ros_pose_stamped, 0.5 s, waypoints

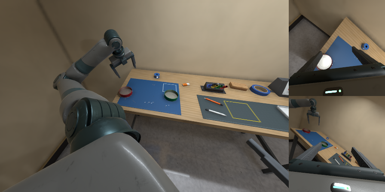R 476 -40 244, 36 93 -7, 87 -31 38, 128. L 343 671 151, 31 32 -89, 95 -3 32, 128. Camera 98 70 512, 40 60 -70, 83 -55 0
right_pose: {position: {x: 0.4764, y: -0.0400, z: 0.2437}, orientation: {x: -0.512, y: -0.523, z: -0.625, w: 0.271}}
right_gripper: {position: 0.1280}
left_pose: {position: {x: 0.3433, y: 0.6715, z: 0.1514}, orientation: {x: -0.680, y: -0.696, z: -0.232, w: 0.001}}
left_gripper: {position: 0.1280}

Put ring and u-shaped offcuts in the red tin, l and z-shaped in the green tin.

right_pose: {position: {x: 0.4763, y: -0.0401, z: 0.2438}, orientation: {x: -0.512, y: -0.523, z: -0.625, w: 0.271}}
left_pose: {position: {x: 0.2953, y: 0.6078, z: 0.0930}, orientation: {x: -0.858, y: -0.455, z: -0.213, w: 0.111}}
